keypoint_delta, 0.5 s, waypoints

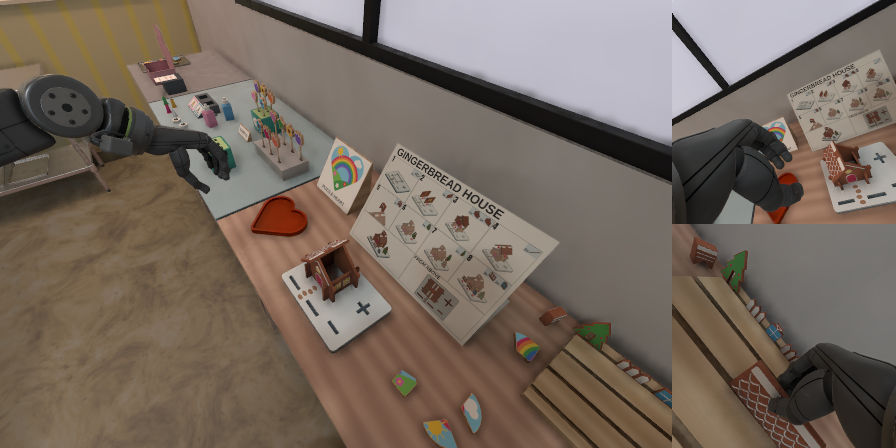R 610 617 15, 4 100 -6, 72 1 69, 3, tips 13 30 105, 18 46 106, 3 45 105, -11 42 103, -23 42 92. L -209 302 392, 25 97 -4, -61 13 -78, 26, tips 13 -20 104, 18 -58 105, 3 -58 105, -11 -59 102, -23 -60 92. Base. Camera 703, 0 72 69, 100 0 0

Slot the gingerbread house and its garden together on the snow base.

R500479500503499504497499497t501514495i499492497m501498499r501497499l500501500 L500500500497501496502499503t500500500i500500500m500500500l500500500 B500500500
